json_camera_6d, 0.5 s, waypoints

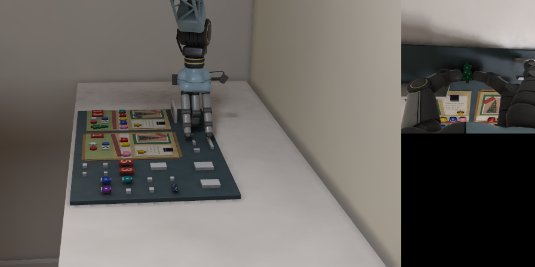R -23 -31 2012, -3 95 32, 14 32 -94, 21, tips 0 -24 158, 30 120 160, 0 20 160, -30 119 162. Camera 1542, 3 -94 -34
{"arm": {"position": [-0.023, -0.031, 2.012], "rotation": [0.990, -0.019, 0.138, 0.137, 0.321, -0.937], "gripper": 0.021, "thumb": [0.000, -0.024, 0.158], "index": [0.030, 0.120, 0.160], "middle": [0.000, 0.020, 0.160], "ring": [-0.030, 0.119, 0.162]}}

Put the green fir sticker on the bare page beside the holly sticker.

{"arm": {"position": [-0.023, -0.035, 2.010], "rotation": [0.990, -0.019, 0.138, 0.137, 0.321, -0.937], "gripper": 0.019, "thumb": [0.000, -0.024, 0.157], "index": [0.030, 0.118, 0.163], "middle": [0.000, 0.019, 0.160], "ring": [-0.030, 0.121, 0.160]}}
